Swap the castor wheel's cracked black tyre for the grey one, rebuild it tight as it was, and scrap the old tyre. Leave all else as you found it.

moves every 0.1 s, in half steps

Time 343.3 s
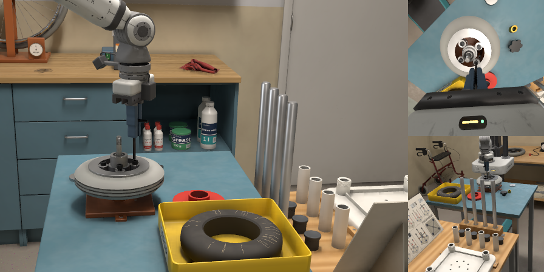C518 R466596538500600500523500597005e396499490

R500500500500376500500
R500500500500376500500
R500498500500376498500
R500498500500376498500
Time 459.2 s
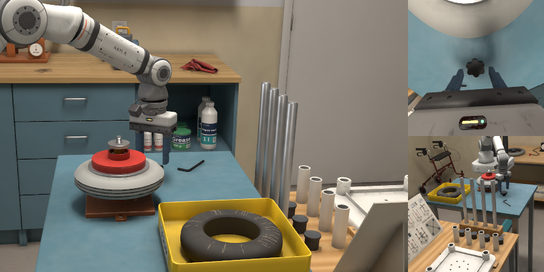C518 R473626578500600500405500533059e411531518

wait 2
R500502500
R500514500500498500500
R502528500
R500534500
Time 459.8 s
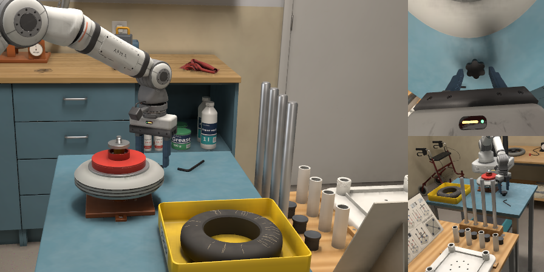C518 R473629578500600500405500532059e412533518

R500530500
R500518498
R500508498500500500475
R500500500
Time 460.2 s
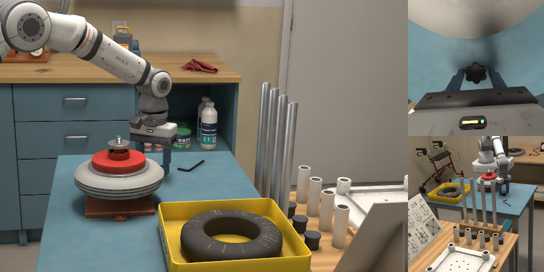C518 R473633577500600500405500532059e413535519

hold
hold
hold
hold
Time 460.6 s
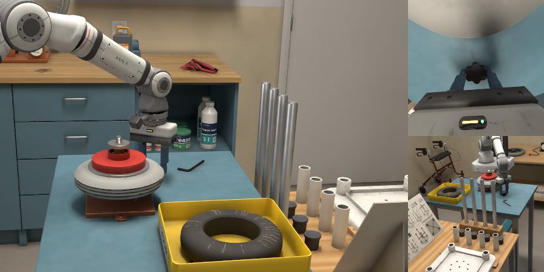C518 R473633578500600500405500532046e413535519

hold
hold
R500478498
R500452498500498500500
R498418494500492500500
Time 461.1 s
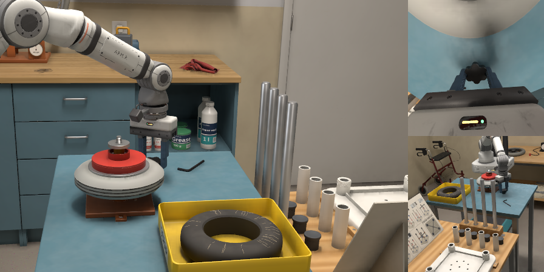C518 R473627577500600500405500531046e412532518

R495398488500482500500
R490386477500464500500
R485386465500444500500
R480398451500424500500
